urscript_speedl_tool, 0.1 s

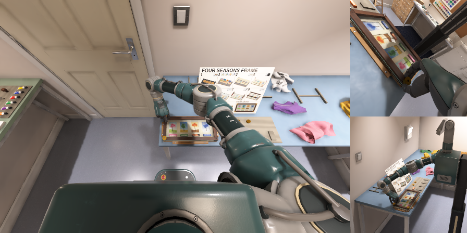R -61 660 351, 0 100 0, 36 0 -93, 20, tips 15 29 124, 23 63 125, 6 66 125, -10 43 56, -22 42 51. Base. Head 0 62. Camera 1494, 0 88 47, 100 0 0

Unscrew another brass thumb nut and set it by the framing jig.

speedl(in_tool([0.003, 0.007, -0.003, 0.05, 0.02, 1.97]), a=5)
rq_move(186)
set_thumb([-0.001, -0.023, 0.000])
set_index([0.002, 0.016, 0.000])
set_middle([0.001, 0.025, 0.001])
set_ring([0.000, 0.000, 0.000])
set_little([0.000, 0.000, 0.000])
set_base([0.000, 0.000, 0.00])
set_head([0.00, 0.00])
